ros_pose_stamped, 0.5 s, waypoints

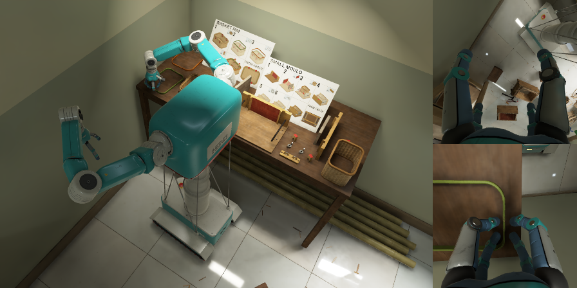R 524 -234 34, 1 0 -100, 72 69 0, 27, tips 0 -20 123, 20 0 123, 0 20 123, -20 0 123. L 285 419 294, 0 0 -100, 1 -100 0, 126, tips 0 73 123, 73 0 123, 0 -73 123, -73 0 123. Base. Camera -593 795 1461, 31 -51 -80, -81 -58 6
right_pose: {position: {x: 0.5239, y: -0.2341, z: 0.0338}, orientation: {x: 0.394, y: 0.919, z: 0.001, w: 0.003}}
right_gripper: {position: 0.0274}
right_thumb: {thumb_x: 0.0000, thumb_y: -0.0204, thumb_z: 0.1231}
right_index: {index_x: 0.0203, index_y: 0.0000, index_z: 0.1231}
right_middle: {middle_x: 0.0000, middle_y: 0.0204, middle_z: 0.1231}
right_ring: {ring_x: -0.0203, ring_y: 0.0000, ring_z: 0.1231}
left_pose: {position: {x: 0.2852, y: 0.4190, z: 0.2944}, orientation: {x: 1.000, y: 0.003, z: -0.001, w: 0.000}}
left_gripper: {position: 0.1261}
left_thumb: {thumb_x: 0.0000, thumb_y: 0.0727, thumb_z: 0.1231}
left_index: {index_x: 0.0727, index_y: 0.0000, index_z: 0.1231}
left_middle: {middle_x: 0.0000, middle_y: -0.0728, middle_z: 0.1231}
left_ring: {ring_x: -0.0728, ring_y: 0.0000, ring_z: 0.1231}
base: {forward: 0.0000, left: 0.0000, turn_left: 0.000}

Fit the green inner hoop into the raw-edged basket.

right_pose: {position: {x: 0.5242, y: -0.2348, z: 0.0175}, orientation: {x: 0.394, y: 0.919, z: 0.001, w: 0.004}}
right_gripper: {position: 0.0134}
right_thumb: {thumb_x: 0.0000, thumb_y: -0.0124, thumb_z: 0.1231}
right_index: {index_x: 0.0129, index_y: 0.0000, index_z: 0.1233}
right_middle: {middle_x: 0.0000, middle_y: 0.0131, middle_z: 0.1233}
right_ring: {ring_x: -0.0129, ring_y: 0.0000, ring_z: 0.1233}
left_pose: {position: {x: 0.2852, y: 0.4191, z: 0.2941}, orientation: {x: 1.000, y: 0.003, z: -0.001, w: 0.000}}
left_index: {index_x: 0.0728, index_y: 0.0000, index_z: 0.1231}
